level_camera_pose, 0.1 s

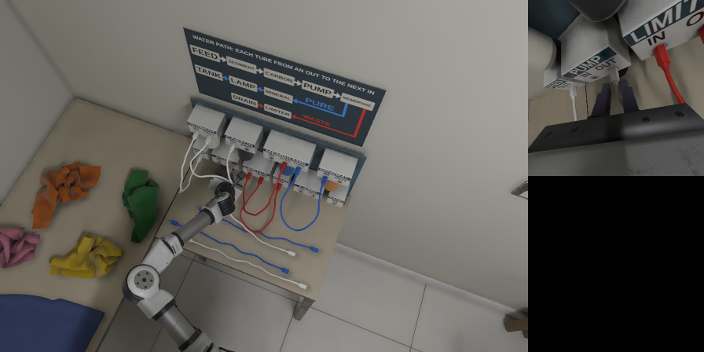R -147 1454 648, -3 65 76, 85 41 -32, 19. Base. Camera 1535, -1 91 40, 100 1 0
R463864412497565576585541468019 B500500500

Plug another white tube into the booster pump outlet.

R463863412498565576585541467019
